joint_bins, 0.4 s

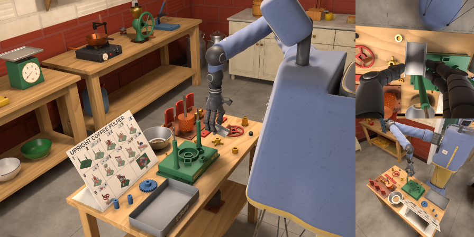R joints 112 63 -117 138 -77 2 77, 504 -328 164, -1 3 -100, 5 100 3, 43, tips 0 -33 175, 15 33 177, -15 33 177. Torso joints 653. Base. Camera -177 1094 1057, 47 -75 -47, -86 -50 -6

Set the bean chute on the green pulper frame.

117 87 135 131 141 123 170 47 128 128 128 128 128 128 128 128 128 129 128 128 128
